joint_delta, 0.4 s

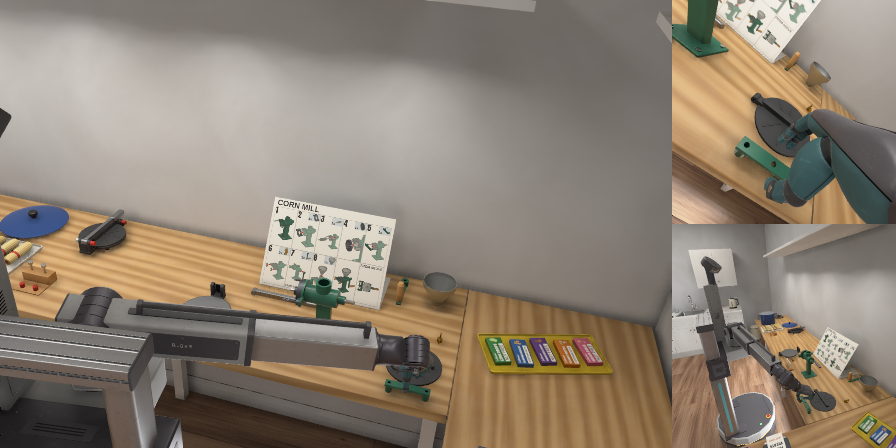R joints 81 84 270 37 -74 -78, 285 -739 57, 1 1 -100, 99 -16 1, 51, tips 15 15 122, 24 81 123, 7 81 122, -9 32 78, -18 32 70. Torso joints 697. Base. Camera -996 -624 1285, 86 7 -51, 12 -99 5

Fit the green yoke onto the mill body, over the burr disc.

R499487505502512493477t500512500i500486500m500487501r500500500l501500500 B500500500
